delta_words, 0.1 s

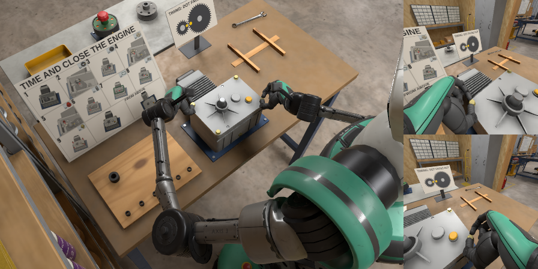R 198 916 659, -55 82 15, 26 0 97, 2, tips 19 35 107, 18 58 108, 6 45 63, -10 43 56, -22 42 51. L -25 918 639, 55 82 15, 28 -1 -96, 2, tips 17 -35 106, 19 -58 108, 6 -45 63, -10 -42 56, -22 -42 51. Base. Camera 1926, 0 87 50, 100 0 0

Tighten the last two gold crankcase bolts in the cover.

R down 2 cw 18 close 1t500518488i504482488m500500500r500500500l500500500 L right 1 down 2 cw 18 close 2t503483491i503519487m500500500r500500500l501500500 B500500500
